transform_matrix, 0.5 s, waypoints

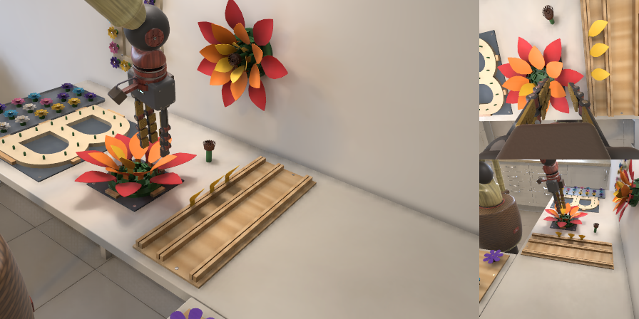R 536 38 145, 14 17 -98, 13 -98 -15, 41. Base. Camera 53 -737 647, 59 62 -51, 74 -66 6
matrix: 0.982 0.126 0.144 0.536 0.102 -0.981 0.166 0.038 0.162 -0.148 -0.976 0.145; gripper: 0.041
base: 0.000 0.000 0.000

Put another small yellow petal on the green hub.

matrix: 0.639 -0.741 0.206 0.550 -0.754 -0.656 -0.025 -0.024 0.153 -0.139 -0.978 0.135
